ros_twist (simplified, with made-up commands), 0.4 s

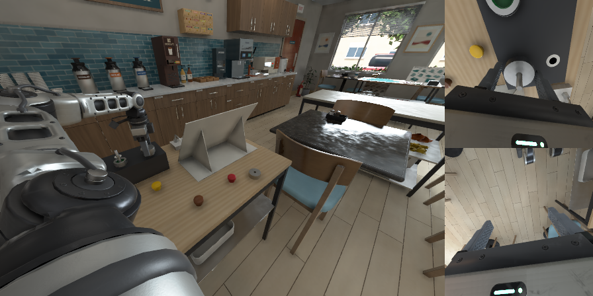R 311 -257 445, 0 0 -100, 0 100 0, 110. L 224 691 127, 0 0 -100, 42 91 0, 64. Base. Head 48 32. Camera 100 66 479, 57 63 -54, 74 -67 0

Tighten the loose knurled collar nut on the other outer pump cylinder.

right_twist: {linear: {x: 0.000, y: 0.000, z: 0.000}, angular: {x: 0.00, y: 0.00, z: 0.00}}
right_gripper: {position: 0.110}
left_twist: {linear: {x: 0.000, y: 0.001, z: 0.000}, angular: {x: 0.01, y: 0.01, z: 2.10}}
left_gripper: {position: 0.064}
cmd_vel: {linear: {x: 0.000, y: 0.000}, angular: {z: 0.000}}
head: {pan: 0.00, tilt: 0.00}
